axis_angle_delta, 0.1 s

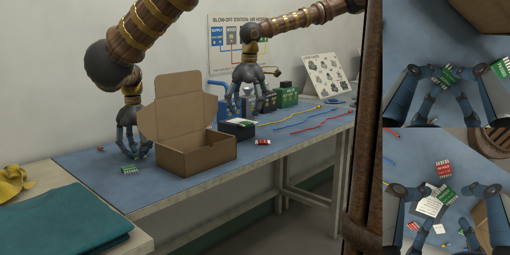R 573 -273 146, 7 0 -100, 29 96 2, 93, tips 0 -56 179, 57 0 178, 0 57 179, -57 0 179. L 759 122 25, 0 0 -100, -99 15 0, 41, tips 0 30 178, 28 0 177, 0 -31 178, -27 0 178. Base. Camera -273 712 436, 74 -61 -27, -65 -76 -4

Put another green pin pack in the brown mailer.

right position: 0.0 0.0 0.0; rotation: -0.89 0.27 0.37 0.1; gripper: 9.4; thumb: 0.0 0.1 0.0; index: 0.0 0.0 0.0; middle: 0.0 0.0 0.0; ring: 0.0 0.0 0.0
left position: -0.1 0.0 -0.3; rotation: 0.21 0.98 0.01 0.1; gripper: 2.6; thumb: 0.0 -1.0 -0.4; index: -1.2 0.0 -0.6; middle: 0.0 1.5 -0.6; ring: 1.4 0.0 -0.6
base: 0.0 0.0 0.0
